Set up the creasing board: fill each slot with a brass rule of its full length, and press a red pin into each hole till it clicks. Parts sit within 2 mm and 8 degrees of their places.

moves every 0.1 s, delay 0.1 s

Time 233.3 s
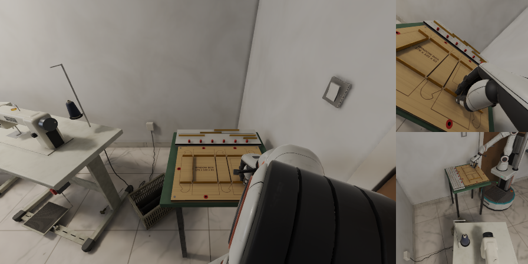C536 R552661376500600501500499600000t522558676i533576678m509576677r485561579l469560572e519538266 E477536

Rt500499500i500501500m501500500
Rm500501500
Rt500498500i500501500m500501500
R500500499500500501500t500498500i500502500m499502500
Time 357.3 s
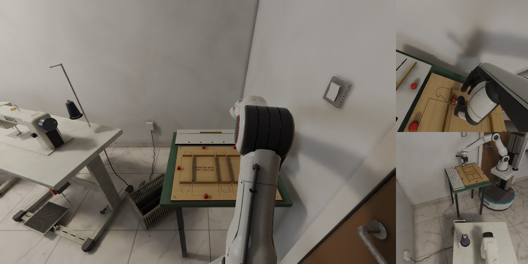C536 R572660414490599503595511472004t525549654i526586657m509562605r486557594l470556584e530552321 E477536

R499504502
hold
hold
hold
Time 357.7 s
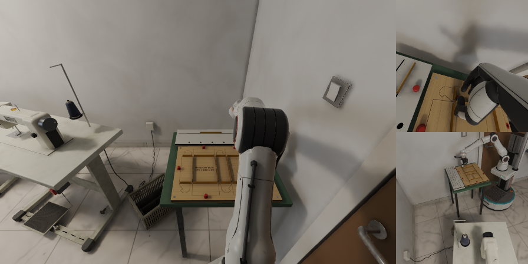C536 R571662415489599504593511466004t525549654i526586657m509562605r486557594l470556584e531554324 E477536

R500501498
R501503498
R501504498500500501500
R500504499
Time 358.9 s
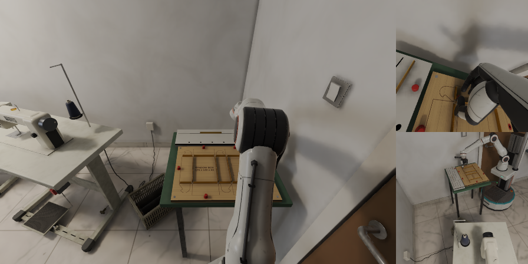C536 R572665415488599504593512466004t525549654i526586657m509562605r486557594l470556584e531555325 E477536

hold
hold
Rt499500501
R499499500
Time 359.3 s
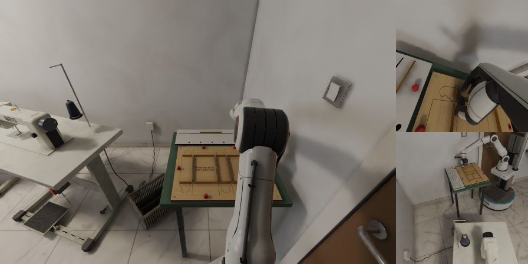C536 R572664415488599504593512466004t524549655i526586657m509562605r486557594l470556584e531555325 E477536

R498498501
R497499501
R497499501t500500499
R498500501
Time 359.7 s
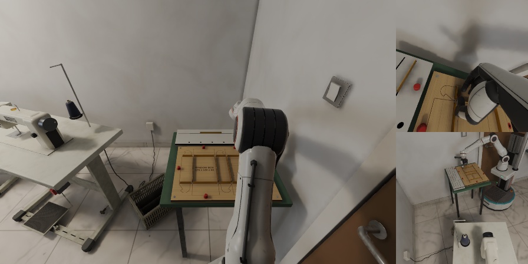C536 R571664416488599503593512466004t524549656i526586657m509562605r486557594l470556584e531555325 E477536

R499501500
R500501499
R500501499t501500500
hold
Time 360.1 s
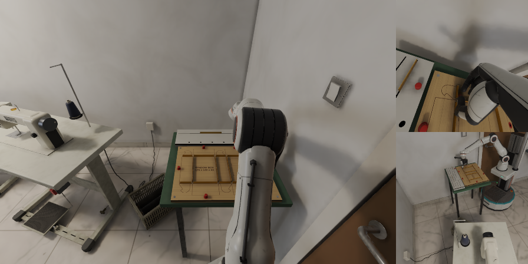C536 R571665416488599504593512466003t524549654i526586657m509562605r486557594l470556584e531555326 E477536

R500499499
hold
hold
Rt500499501
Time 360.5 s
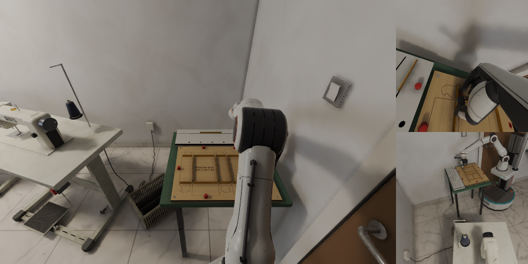C536 R571665416488599504593512466003t524549654i526586657m509562605r486557594l470556584e531555326 E477536

hold
hold
Rt500499501
hold
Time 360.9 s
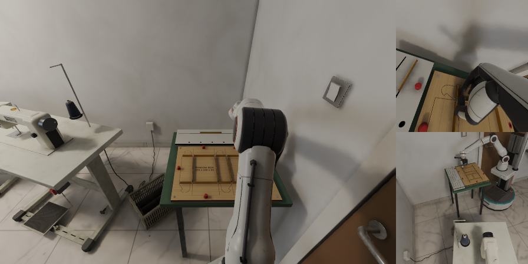C536 R571665416488599504593512466004t524549655i526586657m509562605r486557594l470556584e531555326 E477536

hold
R501500498
R502500498
R502499498
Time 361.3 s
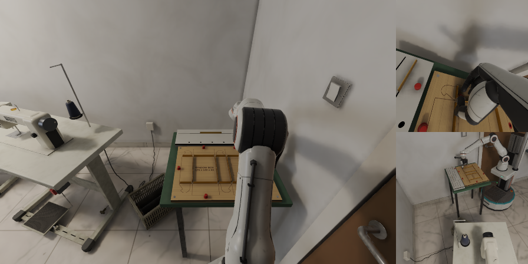C536 R571665416488599504593512466004t524549655i526586657m509562605r486557594l470556584e531555326 E477536

R502499498
R503500498
R503500498
R503499498
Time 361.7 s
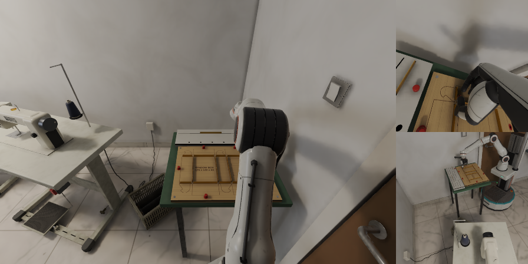C536 R572665415488599504593513466005t524548655i526586657m509562605r486557594l470556584e531555326 E477536

R503500498
R503500498
R503500498
R503500498
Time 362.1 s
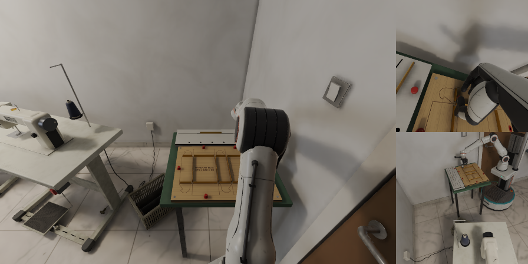C536 R573665415488599504593513466005t524548655i526586657m509562605r486557594l470556584e532555325 E477536

R503500498t501501500
R503500498
R503500498
R503500498
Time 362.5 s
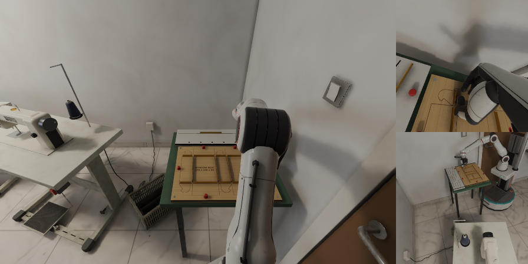C536 R575665415488599504593513466003t525549655i526586657m509562605r486557594l470556584e532555325 E477536

R503500498
R503500498
R502499498
R502499498t500499500
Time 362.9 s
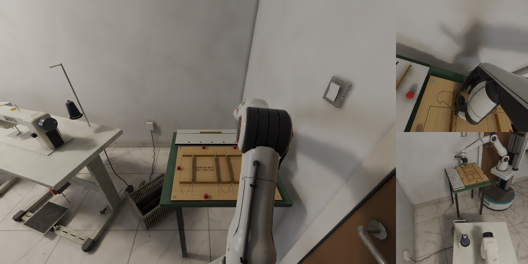C536 R576665414488599504593513466003t525549655i526586657m509562605r486557594l470556584e533555325 E477536

R503500498
R503500498
R503499498
R503500498
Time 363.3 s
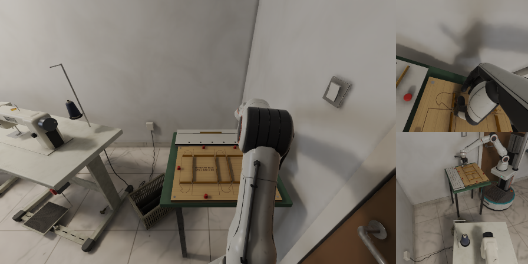C536 R577665414488599504593513466004t525549654i526586657m509562605r486557594l470556584e533555325 E477536

R503500498
R502499498
R502499498
R503500499t499500501
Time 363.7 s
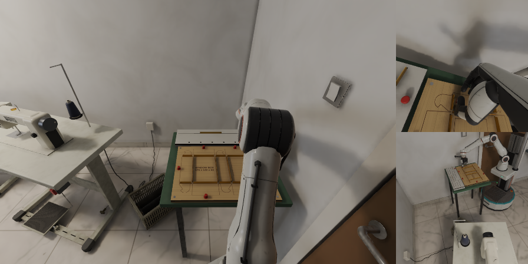C536 R578665413488599504593513466004t525549654i526586657m509562605r486557594l470556584e534554324 E477536

R503500499
hold
hold
hold
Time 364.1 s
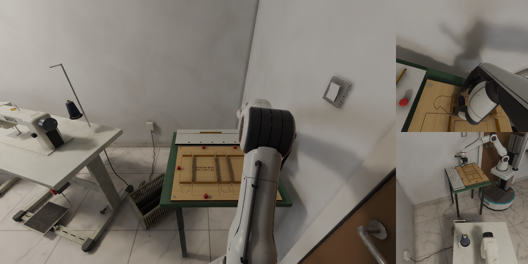C536 R579665413488599504593513466003t524549655i526586657m509562605r486557594l470556584e534555324 E477536

R500499499t500496500i499503500
R500497499t500495500
R499496499t500495500
R499495499t500499500
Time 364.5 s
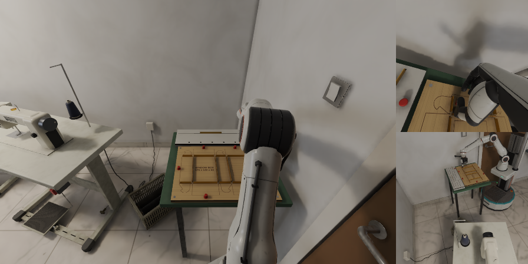C536 R579664413488599504593512466009t524545655i525589657m509562605r486557594l470556584e534554324 E477536

R498496499
R497498499501499501500
R495499500501499502500
R494498500501498503500
